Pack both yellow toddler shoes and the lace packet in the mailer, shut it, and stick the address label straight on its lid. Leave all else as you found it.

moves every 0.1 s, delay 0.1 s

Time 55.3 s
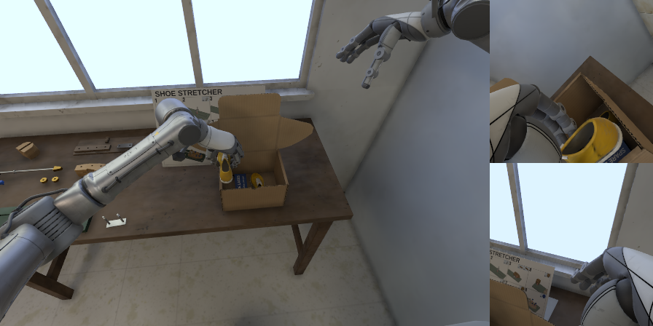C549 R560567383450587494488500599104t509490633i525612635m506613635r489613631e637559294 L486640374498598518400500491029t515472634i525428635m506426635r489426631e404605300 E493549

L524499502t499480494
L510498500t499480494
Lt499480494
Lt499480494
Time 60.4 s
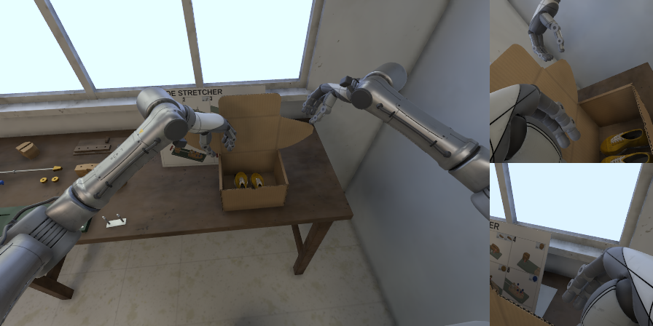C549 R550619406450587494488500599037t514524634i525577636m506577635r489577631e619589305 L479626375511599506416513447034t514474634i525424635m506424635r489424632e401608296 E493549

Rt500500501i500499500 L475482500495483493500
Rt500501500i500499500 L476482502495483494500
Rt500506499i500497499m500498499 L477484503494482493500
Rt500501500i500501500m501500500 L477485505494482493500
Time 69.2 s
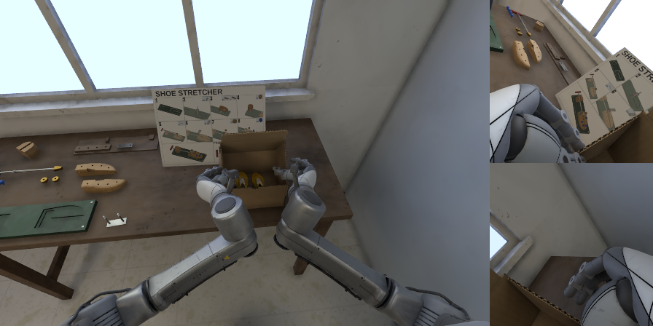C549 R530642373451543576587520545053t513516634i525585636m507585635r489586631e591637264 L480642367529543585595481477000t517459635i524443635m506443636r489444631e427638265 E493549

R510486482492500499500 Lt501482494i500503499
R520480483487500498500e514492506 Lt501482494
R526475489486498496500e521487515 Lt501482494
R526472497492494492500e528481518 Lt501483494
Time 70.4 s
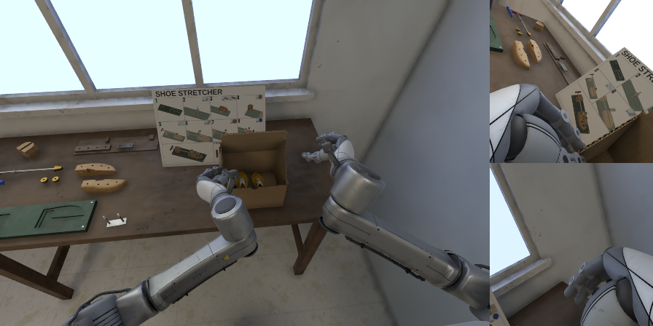C549 R547619371451560563574490567053t513516634i525585636m507585635r489586631e618618271 L480642367529543585595481477000t517459635i525443635m506443636r489443631e427638265 E493549

R500478505512488489500 Lt501482494
R496478505512489489500e515482504 Lt501483494
R493478504512489489500e512484506 Lt501483494
R490478504513490489500e508488507 Lt501483494r500503499
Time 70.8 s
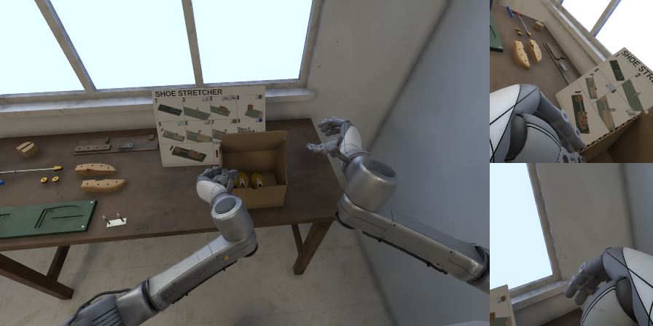C549 R547610373451558565558467574053t513516634i525585636m507585635r489586631e625610271 L480642367529543585595481477000t517459635i525443635m506442636r489443631e427638265 E493549

R487478503514490489500e504491507 Lt501483494
R485478503514490489500e502493508 Lt501482494
R484478503514490489500e502493509 Lt501482494
R484479503514491489500e501493510 Lt501482494
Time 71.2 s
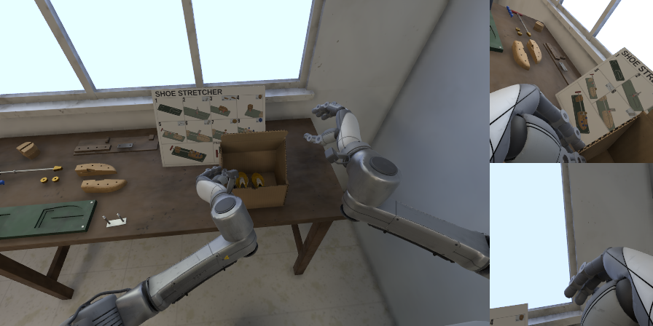C549 R542601375451554568540445573053t513516634i525585636m507585635r489586631e628606274 L480642367529543585595481477000t517459635i525443635m506442636r489443631e427638264 E493549

R484478502514490489500 Lt501482494
R485478502514490489500 Lt501482494
R485479502514490489500 Lt501482494
R483479503513490489500 Lt501482494
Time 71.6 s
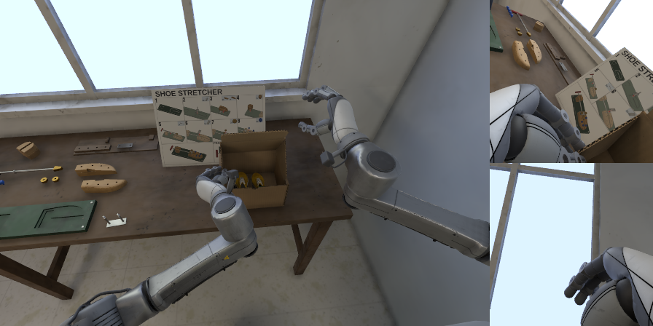C549 R536592377450548572520426564053t513516634i525585636m507585635r489586631e629602278 L480642367529543585595481477000t517459635i525443635m506442636r489443631e427638264 E493549

R479481502513490489500e497494515 Lt501482494
R472484500513490489500e493496518 Lt501482494
R463489498512491488500e487500523 Lt501482493
R452495496511491488500e480502529 Lt501482493
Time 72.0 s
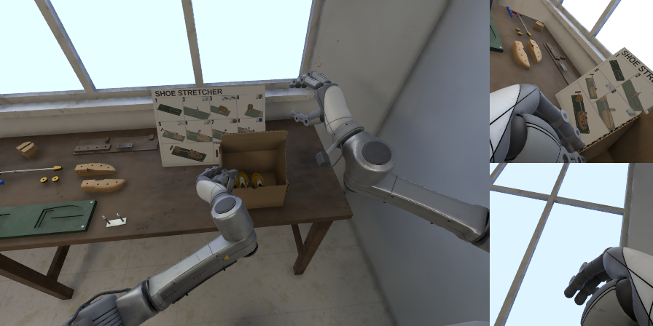C549 R528584378447543573499414550053t513516634i525585636m507585635r489586631e627600284 L480642367529543585595481477000t517459635i525443635m506442636r489443631e427638264 E493549

R447502494509492489500e476505530 Lt501482493m500507497
R449507493507493490500e475506527 Lt501482494
R460514493505494492500e478509518 Lt501482494
R477521495503496495500 Lt501482494i499503499
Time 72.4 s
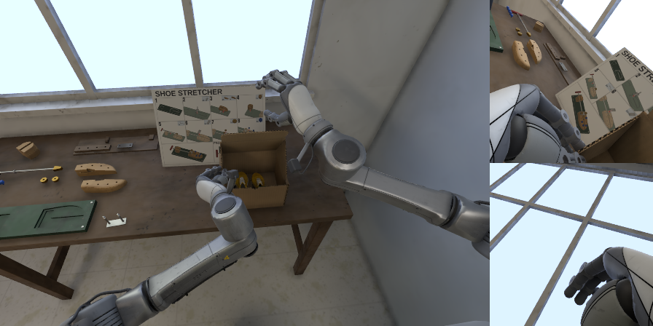C549 R508585377446542573480409537053t513516634i525585636m507585635r489586631e618601295 L480642367529543585595481477000t517459635i525443635m507442636r489443631e427638264 E493549

R491522497 Lt501482493
R498513498 Lt501482493
Lt501482494
Lt501482494
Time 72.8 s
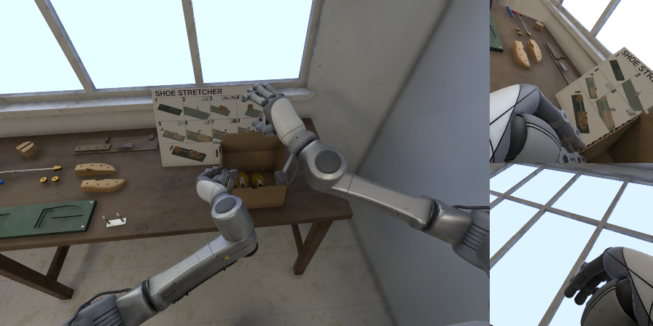C549 R502592376446542573475409534053t513516634i525585636m507585635r489586631e614607295 L480642367529543585595481477000t517459635i525443635m507442636r489443631e427638264 E493549

Lt501482494
Lt502482493
Lt502482493
Lt502482493
R498498499 Lt502482494
Lt502482494
Lt502482494r500504498
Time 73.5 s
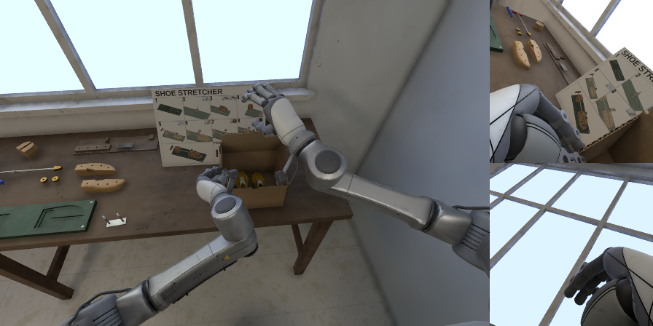C549 R502592376446542573475409534053t513516634i525585636m507585635r489586631e614607295 L480642367529543585595481477000t517459635i525443635m507442636r489443631e427638264 E493549

Lt502482493
Lt502482493
R500506496 Lt502482493r500503499
R500515493 Lt502482493
R500519488 Lt502482494
R500519485500500499500e501509486 Lt502482494
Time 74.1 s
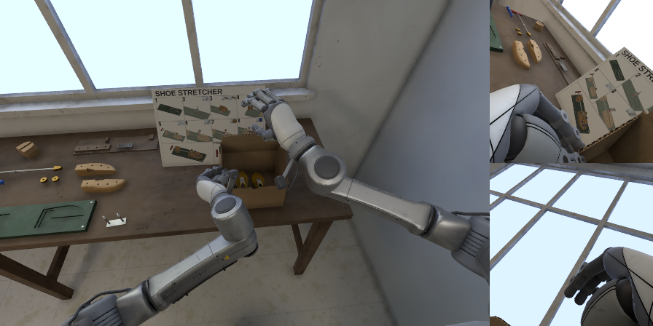C549 R502596374446542573475409534050t513520634i525585636m507585635r489586631e614609293 L480642367529543585595481477000t517459635i525443635m507442636r488443631e427638264 E493549

R499520487498501498500t499495500 Lt502482494m499507497
R498520491495502496500t499493500 Lt502482493r500504498
R496519495491504494500t499492500 Lt502482493
R495516500488506492500t499492500 Lt502482493
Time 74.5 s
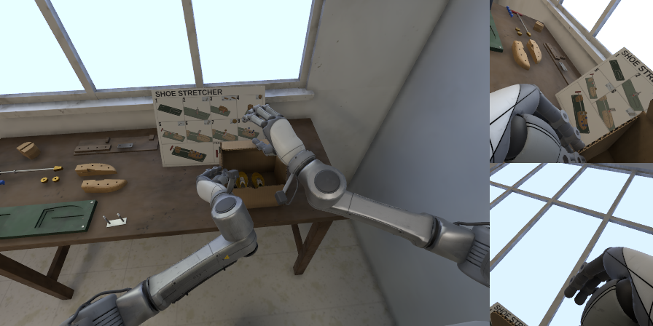C549 R503604369449549571472413540049t514520634i525585636m507585635r489586631e615611289 L480642367529543585595481477000t517459635i525443635m507442636r488443631e427638265 E493549

R495514503486508491500t499493500 Lt502482493
R496512504485508491500e492482529 Lt502482493
R496512504485509491500e489483529 Lt502482493
R497511504485509491500 Lt502482493
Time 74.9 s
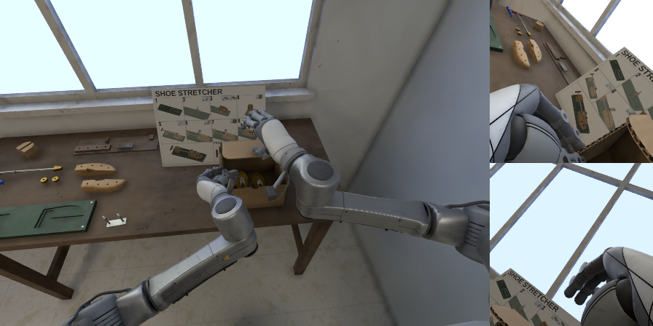C549 R502610370463568564467426559052t513517634i525585636m507586635r489586631e614604298 L480642367529543585595481477000t517459635i525443635m507443635r488444631e427638264 E493549

R497510505484509492500t499494500 Lt502482493
R497509506484508492500 Lt502482494
R498509507484508492500 Lt502482494
R498509507484508492500t499494500 Lt502481493
